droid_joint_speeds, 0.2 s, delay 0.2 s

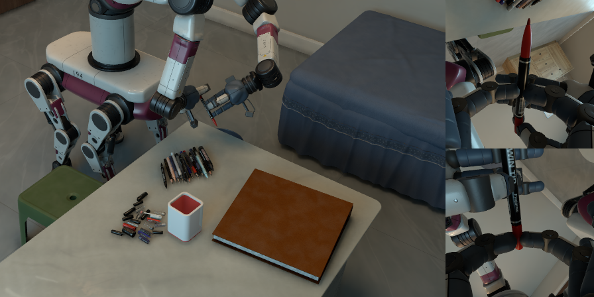R joints 137 -3 -17 109 -98 86 -143, 501 -111 198, -14 93 -35, -68 -35 -65, 2, tips 0 -12 129, 23 78 145, 0 8 131, -23 78 145. L joints 93 9 98 65 120 73 -42, 540 -122 160, -59 -62 -52, 34 -77 54, 2, tips 0 12 128, 23 -89 140, 0 -7 131, -23 -86 142. Torso joints 23. Camera 1419 -1468 1240, -41 68 -61, 83 55 6

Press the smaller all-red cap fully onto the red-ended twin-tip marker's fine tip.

[0.00, 0.00, 0.00, -0.01, 0.00, 0.00, 0.01, 1.00, 0.000, 0.000, 0.000, 0.000, 0.000, 0.000, 0.000, 0.000, 0.000, 0.000, 0.000, 0.000, 0.00, 0.00, 0.00, 0.00, 0.00, 0.00, 0.00, 1.00, 0.000, 0.000, 0.000, 0.000, 0.000, 0.000, 0.000, 0.000, 0.000, 0.000, 0.024, 0.013, 0.000]
